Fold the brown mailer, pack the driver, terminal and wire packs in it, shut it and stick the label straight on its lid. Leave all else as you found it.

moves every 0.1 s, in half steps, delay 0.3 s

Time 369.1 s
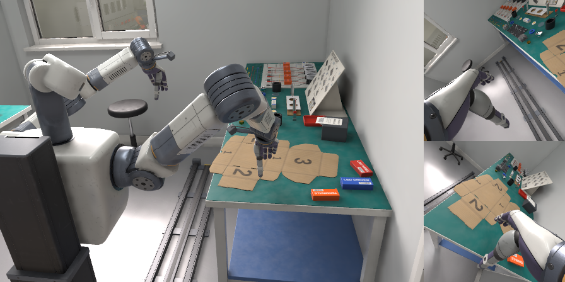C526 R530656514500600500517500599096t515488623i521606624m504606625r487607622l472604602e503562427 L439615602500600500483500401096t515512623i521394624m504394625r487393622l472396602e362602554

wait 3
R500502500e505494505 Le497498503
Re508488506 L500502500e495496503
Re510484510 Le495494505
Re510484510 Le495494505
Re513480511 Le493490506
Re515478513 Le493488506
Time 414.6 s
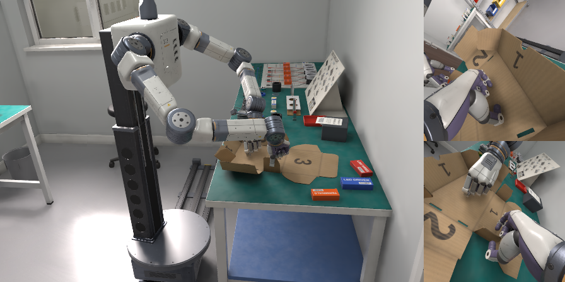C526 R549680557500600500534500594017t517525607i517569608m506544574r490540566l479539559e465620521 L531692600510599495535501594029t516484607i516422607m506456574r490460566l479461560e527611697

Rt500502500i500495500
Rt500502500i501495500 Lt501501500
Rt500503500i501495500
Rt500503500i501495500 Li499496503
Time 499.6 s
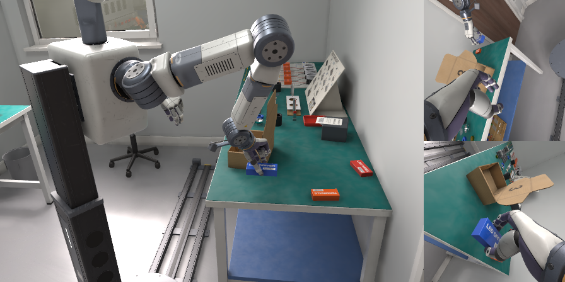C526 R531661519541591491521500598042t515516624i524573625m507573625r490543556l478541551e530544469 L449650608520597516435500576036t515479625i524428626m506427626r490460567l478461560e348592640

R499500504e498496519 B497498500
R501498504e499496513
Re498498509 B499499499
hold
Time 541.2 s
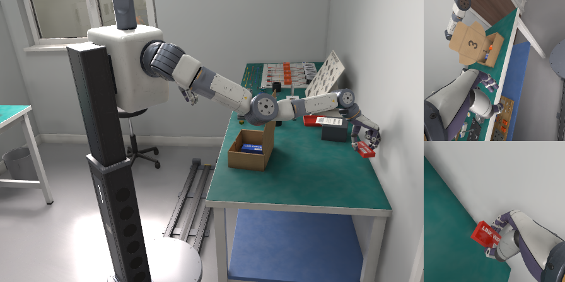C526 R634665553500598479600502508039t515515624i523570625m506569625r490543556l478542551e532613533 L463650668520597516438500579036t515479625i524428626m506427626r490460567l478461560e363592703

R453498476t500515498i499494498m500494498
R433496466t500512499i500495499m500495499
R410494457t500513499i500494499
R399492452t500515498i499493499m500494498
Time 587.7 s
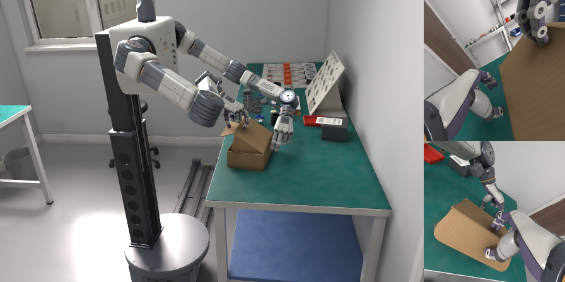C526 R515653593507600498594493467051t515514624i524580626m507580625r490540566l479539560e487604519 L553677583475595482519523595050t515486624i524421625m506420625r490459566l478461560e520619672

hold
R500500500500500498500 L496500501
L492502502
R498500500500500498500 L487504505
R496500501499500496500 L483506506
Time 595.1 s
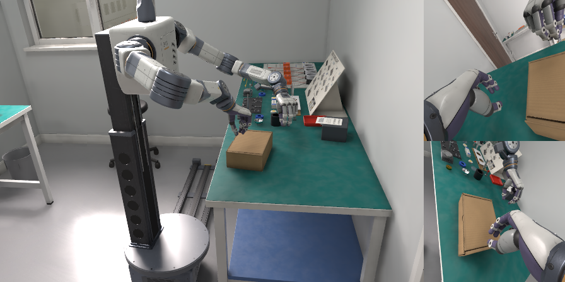C526 R516652574502600500579498561010t515534625i523559625m507559625r490540566l479539560e463575488 L568658604500591459479540589026t515473624i524433626m506432625r490460566l478461560e512617707

R506494472500462502500e498472502 L508488519493482495500
R506494474500462500500e493494497 L508488517493482495500
R505494476500464500500 L508488517493484495500
R502496481500470502500 L505492513495486495500
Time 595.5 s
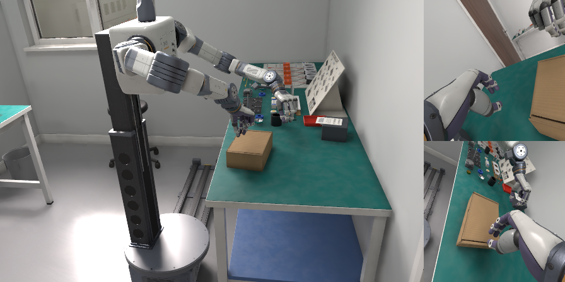C526 R517651569501600500560500580010t515534625i523559625m507559625r490540566l479539560e463564488 L570656608508589456470545584026t515473624i524433626m506432625r490460566l478461560e509616712

R501498487500476502500 L504494509497490497500
R501498494500484500500 L503496505498494498500
hold
R500500498
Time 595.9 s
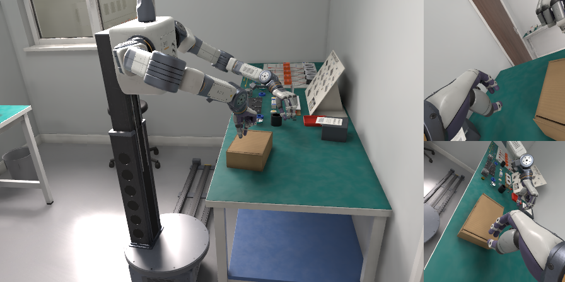C526 R518649564500600500540500592010t515534625i523559625m507559625r490540566l479539560e461565487 L572654611516587453462550578026t515473624i524433626m506432625r490460566l478461560e506615717

L500498500
hold
hold
L501502506500496498500
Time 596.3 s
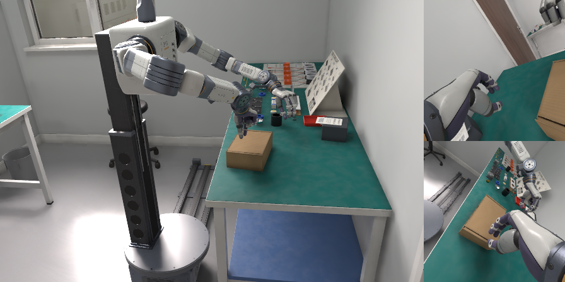C526 R518649563500600500533500594010t515534625i523559625m507559625r490540566l479539560e461566487 L572653612518586452460551577026t515473624i524433626m506432625r490460566l478461560e506615718

L505504513497492497500
L508506525493484495500
L512506536490476494500
L514508544488470492500
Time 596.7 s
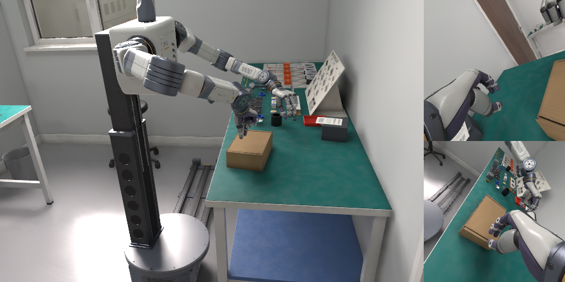C526 R518649563500600500533500594010t515534625i523559625m507559625r490540566l479539560e461566487 L572653613520586453459551576026t515473624i524433626m506432625r490460566l478461560e506615718

L515508548488468491500
L516510552488466491500
L519510555488462491500
L521512557486462491500
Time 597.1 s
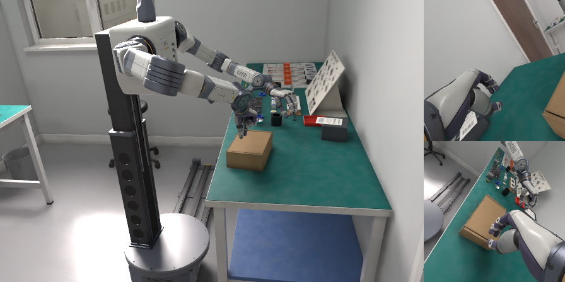C526 R518649563500600500533500594010t515534625i523559625m507559625r490540566l479539560e461566487 L575654620531581451450558564026t515473624i524433626m506432625r490460566l478461560e500617722

L521512557487462489500
L521512555487462489500
R500500500 L518512553488462491500
L520512553488462491500
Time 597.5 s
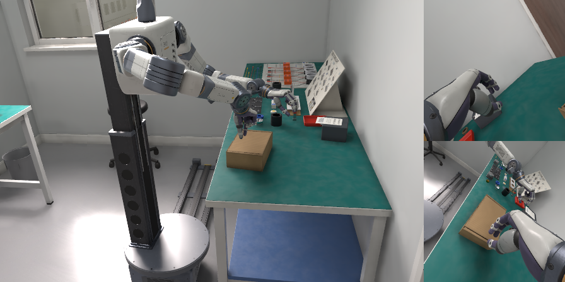C526 R518649563500600500533500594010t515534625i523559625m507559625r490540566l479539560e461566487 L580656631548574453440567545026t515473624i524433626m506432625r490460566l478461560e482633718

L520512551487464489500
L524514544488466491500
L528516535490470492500
L537522518493478495500
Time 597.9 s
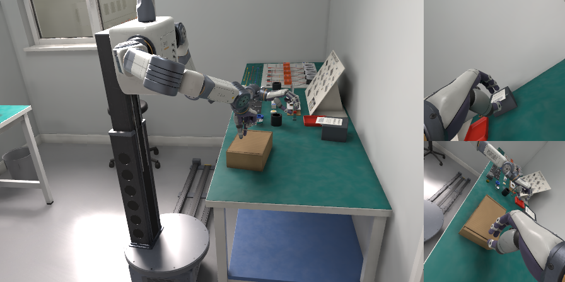C526 R518649563500600500533500594010t515534625i523559625m507559625r490540566l479539560e461566487 L585658642564567461436574522026t515473624i524433626m506432625r490460566l478461560e467646705

L544526504495486495500
L547526491
L542524486
L532518488500498500500
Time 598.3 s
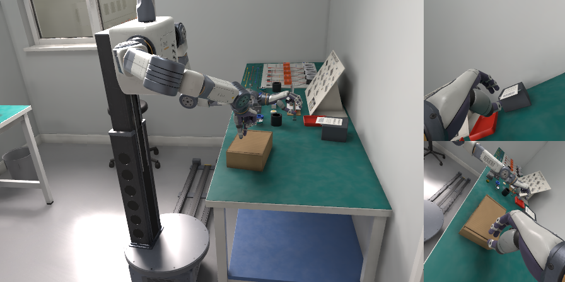C526 R518649563500600500533500594010t515534625i523559625m507559625r490540566l479539560e461566487 L591661648573561469437578505026t515473624i524433626m506432625r490460566l478461560e462652690

L521512491
L509506496
hold
L500500500
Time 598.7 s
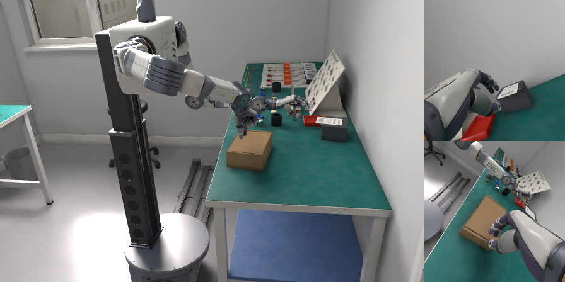C526 R518649563500600500533500594010t515534625i523559625m507559625r490540566l479539560e461566487 L599666646574560470438578503026t515473624i524433626m506432625r490460566l478461560e469652685

hold
hold
L511506495
L524512490500502500500
L542520484
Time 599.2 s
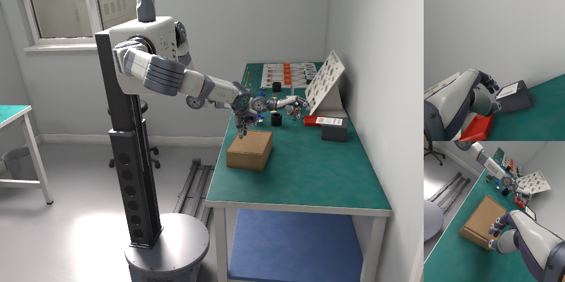C526 R518649563500600500533500594010t515534625i523559625m507559625r490540566l479539560e461566487 L600666646574560470438578503026t515473624i524433626m506432625r490460566l478461560e471652684

L549524481
L548522479500502500500
L543516480
L530508489
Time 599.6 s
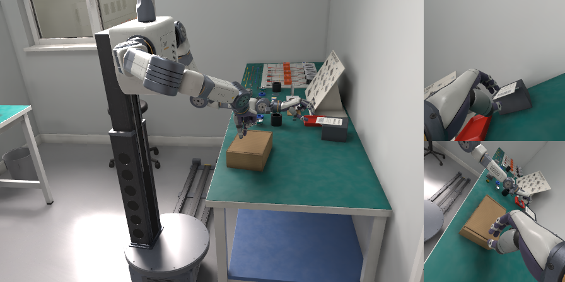C526 R518649563500600500533500594010t515534625i523559625m507559625r490540566l479539560e461566487 L605669643574560470438578504026t515473624i524433626m506432625r490460566l478461560e476650684

L521504491
hold
hold
hold
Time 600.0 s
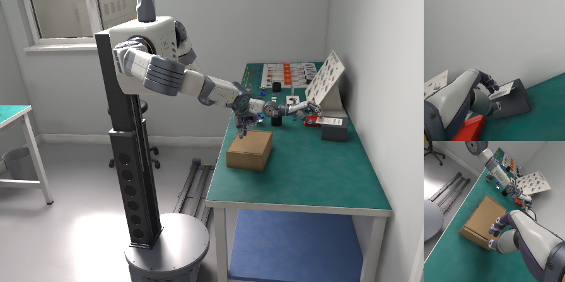C526 R518649563500600500533500594010t515534625i523559625m507559625r490540566l479539560e461566487 L613672640574560469438578504026t515473624i524433626m506432625r490460566l478461560e486647682

hold
Lt500494500i500506500m500505500
hold
Lt500494500i500506500m500505500
Lt500495500i500506500m500505500
Lt500495500i500506500m500505500
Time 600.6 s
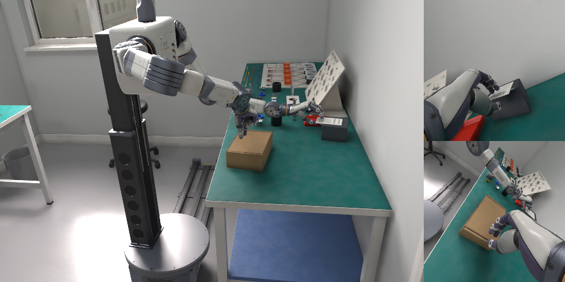C526 R518649563500600500533500594010t515534625i523559625m507559625r490540566l479539560e461566487 L614672640574560469438578504024t515473625i524433626m506433625r490460566l478461560e487646681

Li500506500m500505500
Lt500495500i500506500m500505500
Lt500495500i500506500m500501500
Lt500494500
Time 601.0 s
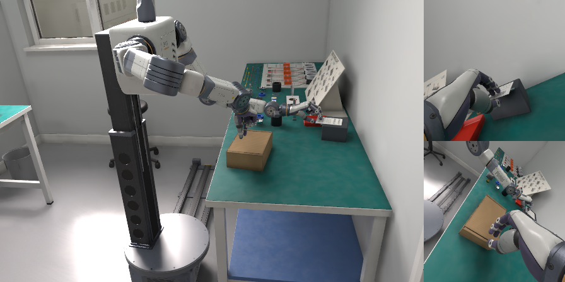C526 R518649563500600500533500594010t515534625i523559625m507559625r490540566l479539560e461566487 L614672640574560469438578504009t515465625i524442626m506440625r490460566l478461560e487646681

Lt500495498i499503498m500503498
Lt501491497i498505498m500505498r500500498l500500498
Lr500500497l501500497
Lt501492497i499505498
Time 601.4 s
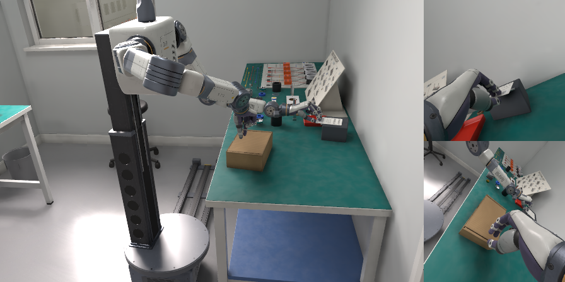C526 R518649563500600500533500594010t515534625i523559625m507559625r490540566l479539560e461566487 L613672640574560469438579504004t515463626i525446627m506442626r490460566l478461560e487646681

Lt501492497i499506497m499505498r500500497l501500497
Lt501491497m499506498r500500497
Li498507498
Lt501490497i498507498m500507498r500499498l500499498
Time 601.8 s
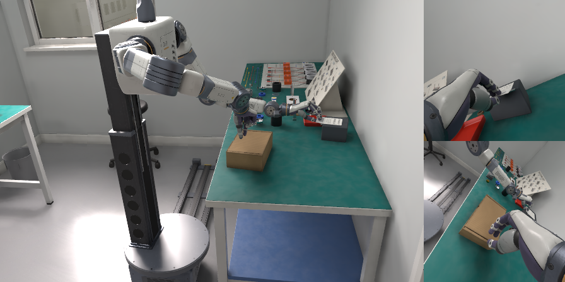C526 R518649563500600500533500594010t515534625i523559625m507559625r490540566l479539560e461566487 L613671640574560469439579504001t515461624i524447626m507443625r490460564l479461557e487646681

Lt501489496i498507497m500507497r500499498
Lt501487496i498508497m500508497r500499498l500499498
L502506500t501487495m499508496r499499498l500499498
L500504500t501486495i497509497r499499498
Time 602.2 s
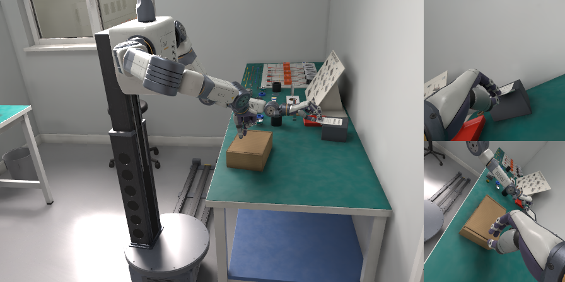C526 R518649563500600500533500594010t515534625i523559625m507559625r490540566l479539560e461566487 L614671640574559469439579504000t515460624i524448626m506443625r490460561l479461555e487646681

L500504500
L500502500i497509496m499509496r500499498l500499499
hold
L498498502
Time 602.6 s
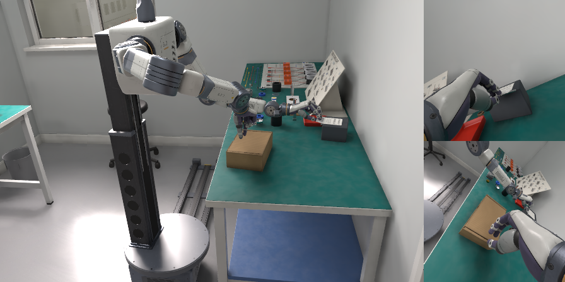C526 R518649563500600500533500594010t515534625i523559625m507559625r490540566l479539560e461566487 L614671640574559469439579504000t515459624i524448626m506443625r490458558l479459553e487646681

L493492504
L485484507
L474474512
L468468513t502490496i498507497m500505497r500499499l500500499
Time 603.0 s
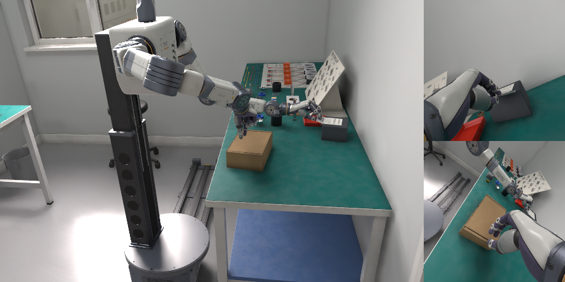C526 R518649563500600500533500594010t515534625i523559625m507559625r490540566l479539560e461566487 L614670639574559469439579504000t514459624i523448625m506444625r490458557l478458552e487646681

L462466515t502493497i499506497m500503498
L458464516
L455462517i499506498
L447460520
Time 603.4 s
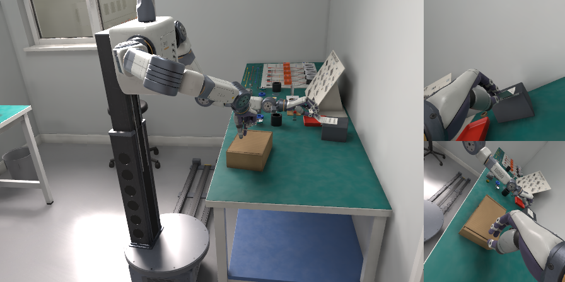C526 R518649563500600500533500594010t515534625i523559625m507559625r490540566l479539560e461566487 L609666642574560469438578504000t514458623i523449625m506446625r490457557l478458551e482648682

L440456524
L444458523
L455464519500500500500
L472478513
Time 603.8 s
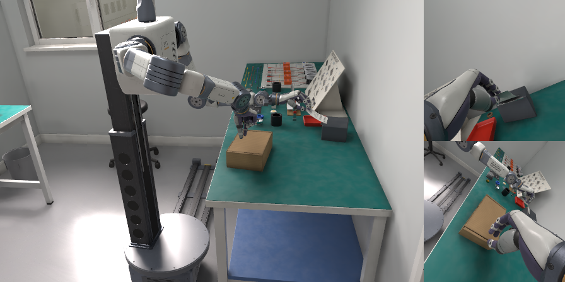C526 R518649563500600500533500594010t515534625i523559625m507559625r490540566l479539560e461566487 L600658645574560469438578504000t514459623i523449625m506446624r490457556l478458551e471651684

hold
L498498500
hold
hold
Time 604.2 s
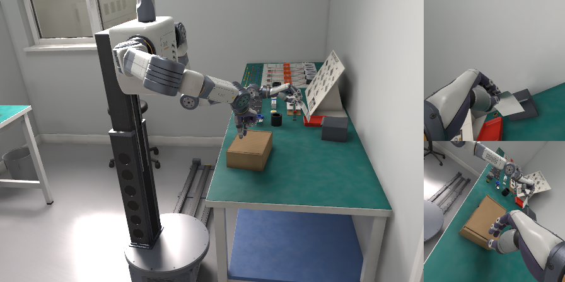C526 R518649563500600500533500594010t515534625i523559625m507559625r490540566l479539560e461566487 L591651649574560469438578504000t514459623i523449625m506446624r490457556l478458551e462653687

L495500495500504500500
L488498491500510500500
L477494481500518500500
L467492473500524500500
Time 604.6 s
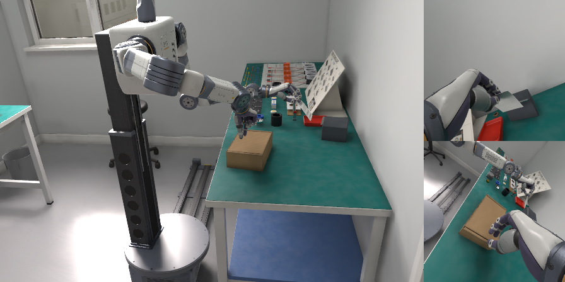C526 R518649563500600500533500594010t515534625i523559625m507559625r490540566l479539560e461566487 L591650649574560469438578504000t514459623i523449625m506446624r490457556l478458551e462653687

L457490465500532500500
L452490460500538500500t501491497
L449488456500540500500
L449490456500540500500t501490497i498507497m500504499
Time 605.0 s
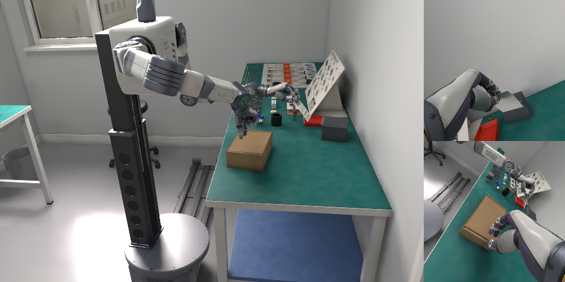C526 R518649563500600500533500594010t515534625i523559625m507559625r490540566l479539560e461566487 L586649645570560462439578511000t514459623i523449625m506446624r490457556l478458551e462650697

L448488454498542500500t502488496m500505498
L450488454500542500500t502487495i498508496
L451488456500540500500m500506497
L451490456500540500500t502487495i498509496
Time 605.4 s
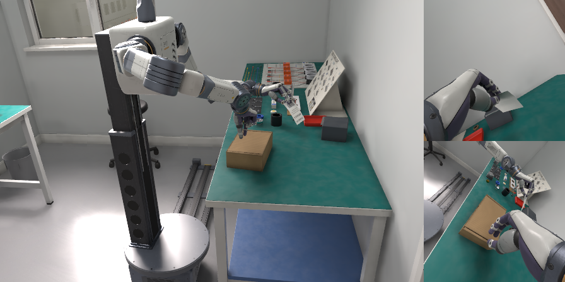C526 R518649563500600500533500594010t515534625i523559625m507559625r490540566l479539560e461566487 L576647636558560445444578527000t514459623i523449625m506445624r490457556l478458551e469639718

L449490456498542500500
R500502500 L451490456500542500500
R500504500 L451492456500540502500
R500506502 L450496454500540502500
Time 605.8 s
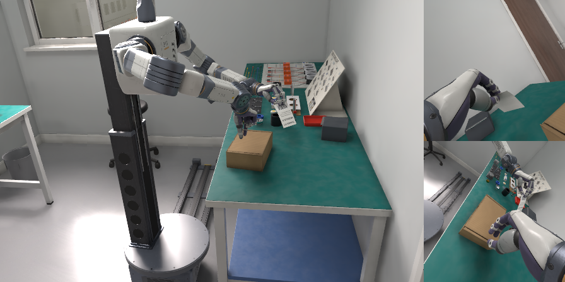C526 R518649563500600500533500594010t515534625i523559625m507559625r490540566l479539560e461566487 L565645627541560431453579541000t514458623i523449625m506446625r490457556l478458551e484620732

R503510503 L450502452500542500500
R504514507 L450506452500542500500
R504516507 L450510452500540500500
R504518507 L452512452500540500500
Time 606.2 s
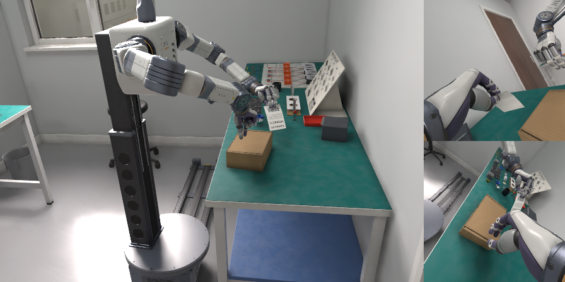C526 R518650563500600500533500594010t515534625i523559625m507559625r490540566l479539560e461567487 L554644618521560423466578552000t514458623i523450625m507446625r490457556l478458551e497607733

R504518507 L450512452500540500500
R502516508 L452510452500540500500
R502514508 L455510457500536502500
R501512506 L462510461500530500500
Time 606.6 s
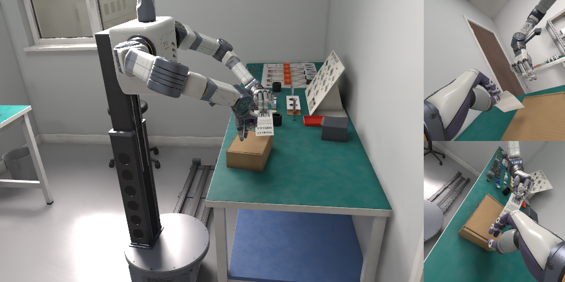C526 R519653565500600500533500594010t515534625i523559625m507559625r490540566l479539560e463568488 L543646608499560420482578559000t514458623i523450625m507446625r490457556l478458551e507603726

R503510503 L473508473500522500500
R502506502 L481504482500516500500
L492502492
hold
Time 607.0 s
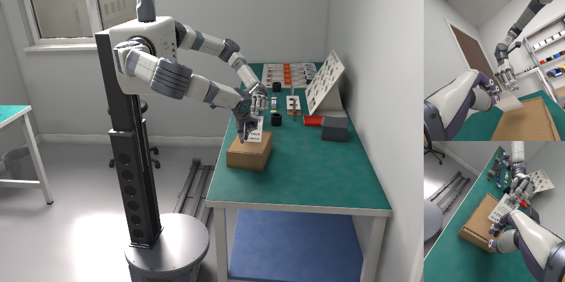C526 R519656566500600500533500594010t515534625i523559625m507559625r490540566l479539560e465570489 L533648600479560423496578562000t514458623i523450625m507446625r490457556l478458551e515603717

hold
L496500501498504492500
L491502504495506487500
R500502500 L489508505494508483500
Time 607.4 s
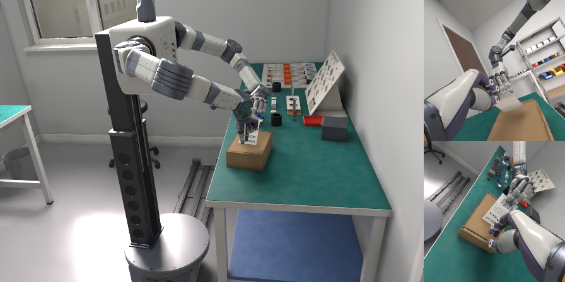C526 R520657566500600500533500594010t515534625i523559625m507559625r490540566l479539560e466570489 L531649598474560425501578562000t514458623i523450625m507446625r490457556l478458551e517603714

R501502504 L489516507494508483500
R503506514e517494511 L496524509497506488500
R507510523 L501530514
R512514532 L504532518
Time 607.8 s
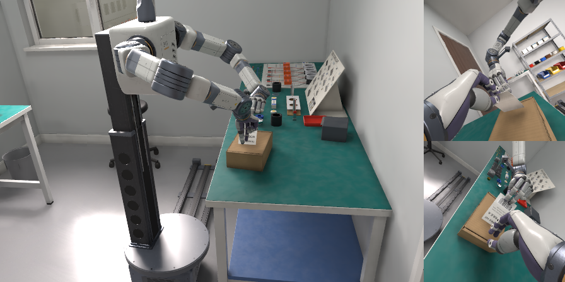C526 R520657566500600500533500594010t515534625i523559625m507559625r490540566l479539560e466570489 L529650598476560424511580560000t514458623i523450625m507446625r490457556l478458551e516603714

R515516538 L507532521
R514516542 L506530519
R514518542 L506532517
R513520540 L505534513
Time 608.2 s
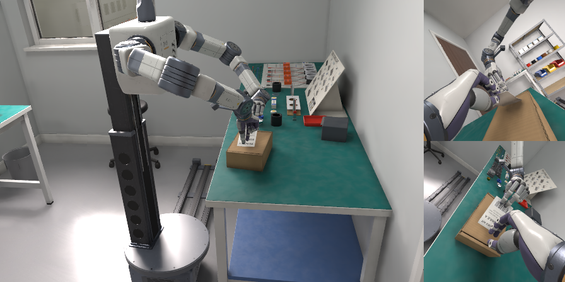C526 R521659571500600500533500594010t515534625i523559625m507559625r490540566l479539560e470570492 L529655601476560424514580559000t514458623i523450625m507446625r490457556l478458551e516605713

R512522536e536506533 L505536511
R512526534e534508533 L502534510
R511528528e530512530 L501530506
R506528519 L501518504
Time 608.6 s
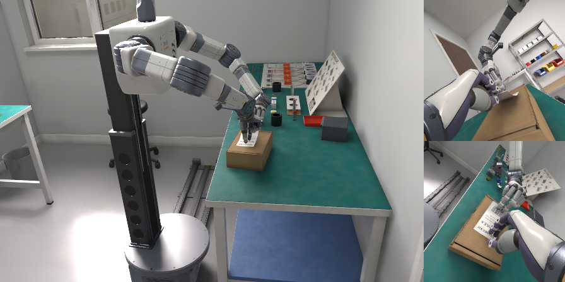C526 R524663579500600500533500594010t515534625i523559625m507559625r490540566l479539560e478572498 L530662604476560424514580559000t514458623i523450625m507446625r490457556l478458551e514608712

R503526512 L500510500t503488496i498508497m499507497
R501520506 L502502500500500498500
R501516504 L500500500
R500512502 Lt503490496i498507497m500505497
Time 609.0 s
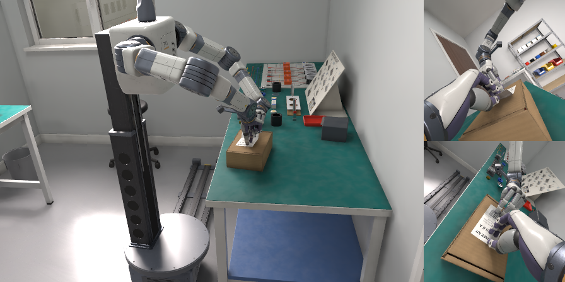C526 R526668585500600500533500594010t515534625i523559625m507559625r490540566l479539560e483574504 L531667606476560424514580559000t514458623i523449625m507446625r490457556l478458551e514611711

Rt500501499 Lt502491497i498506498m500503498
Lt503489496i498507497m500504497
Rt500502499 Lt503487496i498508497m499505498
Lt503486495i498508496m499505497
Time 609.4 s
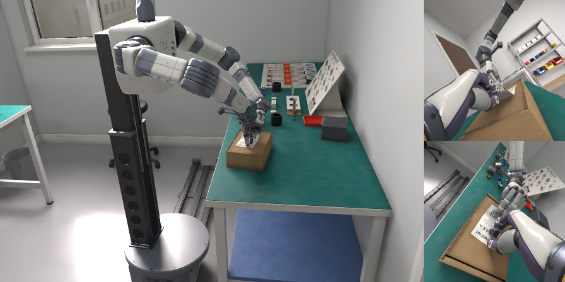C526 R526669585500600500533500594012t515533625i523559625m507559625r490540566l479539560e485575505 L531667605477560424515580558000t514459624i523450625m506447625r490457556l478458551e514611710

Rt499503499 Lt502493498i499504499m500503499
Rt499504499 Lt500501500i499500500m501500500
Lt500503500i500498500m501498500
Rt500504499i500499500m500499500 Lt500505500i500494501m500496500
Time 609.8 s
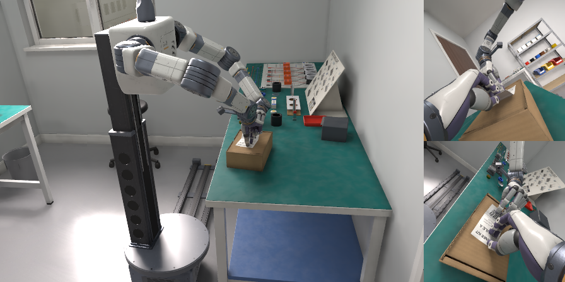C526 R526670585500600500533500594012t515532624i523559625m507559625r490540566l479539560e485575505 L531667605477560424515580558000t514459624i523450625m506446625r490457556l478458551e514611710

Rt500508498i500497499m500497499r500500498l500500498 Lt501508500i501488501m500492500r500501502l500501501
Rt501511497i499495498m499496498r500500497l500500497 Lt502509500i500490500r500500504l501503503
Rl501500497 Lt503508500i500494499r500501505l500501504
Rt500505499r500500497l501500497 Lt503506500r500501503l501501503
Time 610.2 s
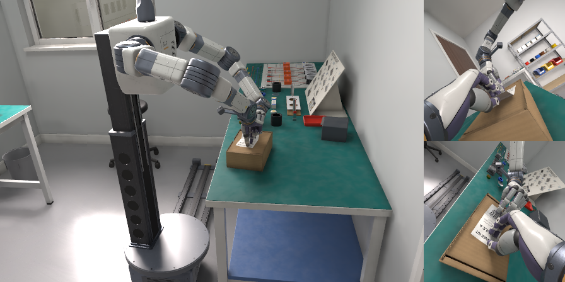C526 R526670585501600500533500594012t515532624i523559625m507559625r490540566l479539560e485575505 L531667606477560424515580558003t513463624i523446626m507444625r490457556l478458551e514611710

Rt499493502i501503501m501504502r500500502l500500502 Lr500503504l501500506
Rt499492503i501504502m501504502r500500502l500500502 Lt503503500r500502504
Ri501505502 Lt504502501m500500501r500501505
Rt499493502i501505502m500503502r500500502l500500501 Lt504501501r500500502
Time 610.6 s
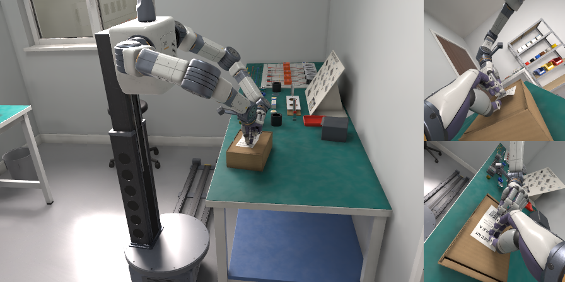C526 R526670586501600501533499594000t516542622i523556624m506555623r490540562l479539556e485576505 L531667605477560423515580558018t514471624i523438625m507438625r490458561l478460555e514611710

Rt499492502m500503502l500500501 Lr500500502
Rt499491502i501506502m500504502 L500502502t503500501
Rt499491502 L502500508t503500501
Rt499491502i501506502 L505496513
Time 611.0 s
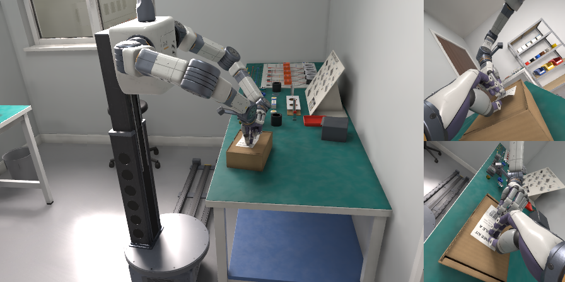C526 R526670586501600501533499594004t515538623i523557625m506557624r490540566l479539559e484576505 L531667606477560423515580558018t515471624i523438625m507438626r490460565l479461559e514611710

Rm500504502 L510492524t503500500
Rt499492503m500504502 L515490540502500500500
Rt499494502i501503501 L524494560506502499500t502498499
Rt500501500 L534498574511504495500t500497499
Rt500502499i500498499m500501500 L536504576513506493500t498498500
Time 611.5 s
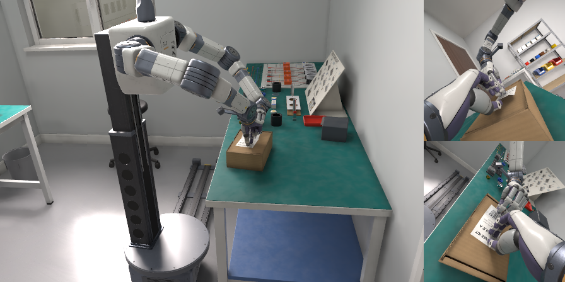C526 R526669586501600501533499594012t515534624i524561626m506560625r490540566l479539559e484575505 L531666607477560424515580558019t516472625i523438625m507438626r490460566l479461559e514610711

Rt501504499i500498499m501500500 L539506573515508493500e508466517
Rt501505499i500497499 L533508562513506495500t498499500e509472510
Rt501505499i500496499m500499500 L525506548509504496500
Rt501506498i499497499 L512504526
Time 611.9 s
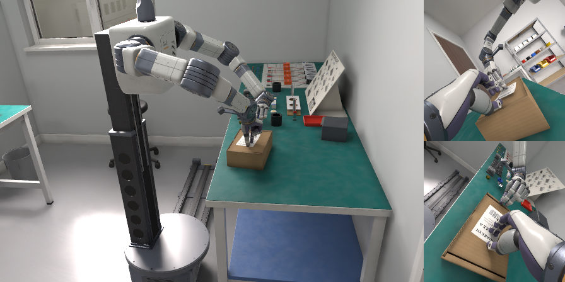C526 R527669586501600501533499594019t514529626i524564627m506561626r490540566l479539559e485575505 L537666621477565428519576562016t517469624i523438625m507438626r490460566l479461559e513605717

Rm499498500 L507502511502502500500
Rt501506498
Rt500502500 L502500498
Rm500499501
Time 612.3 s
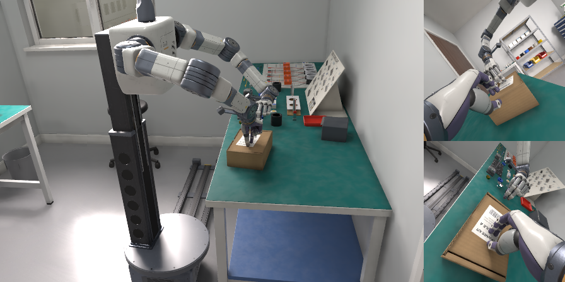C526 R527669586501600500533499594014t515532625i524560625m507562626r490540566l479539559e485575505 L542667631477570433523571566015t515468624i523438625m507438626r490460566l479461559e514601718

hold
Rt500501500m500498501
L502502498
hold
